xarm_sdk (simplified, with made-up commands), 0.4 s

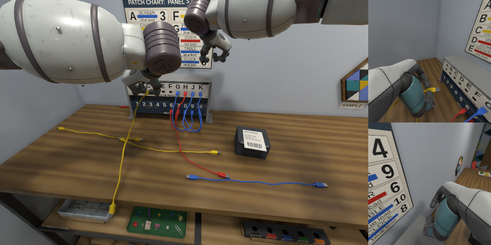R 977 -195 307, 53 9 -84, 17 -98 0, 14, tips 24 34 133, 26 83 135, 9 54 93. L 803 84 233, 51 -14 -85, -29 -96 -1, 2, tips 25 -41 133, 27 -71 136, 8 -56 79. Base. Head -5 34. Camera 263 -8 460, 83 -7 -56, -9 -100 0
right.set_servo_cartesian([977.4, -195.5, 306.6, 179.7, -32.8, 10.2])
right.set_gripper_position(99)
right.move_thumb(23.9, 34.1, 133.2)
right.move_index(25.6, 82.6, 135.2)
right.move_middle(8.9, 54.3, 93.2)
left.set_servo_cartesian([803.1, 84.0, 233.4, -179.2, -32.2, -17.0])
left.set_gripper_position(14)
left.move_thumb(24.9, -41.1, 133.2)
left.move_index(27.2, -70.5, 135.6)
left.move_middle(8.4, -56.2, 78.7)
base.move(0.0, 0.0, 0.0)
head.move(-4.9, 33.9)

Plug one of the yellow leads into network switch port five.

right.set_servo_cartesian([977.1, -195.3, 306.5, 179.7, -32.8, 10.2])
right.set_gripper_position(101)
right.move_thumb(24.2, 33.3, 133.1)
right.move_index(25.4, 83.1, 134.8)
right.move_middle(8.9, 54.0, 92.7)
left.set_servo_cartesian([851.7, 61.0, 145.1, -179.1, -32.1, -9.3])
left.set_gripper_position(0)
left.move_thumb(25.7, -51.1, 128.3)
left.move_index(29.0, -60.8, 130.6)
left.move_middle(8.4, -56.3, 78.7)
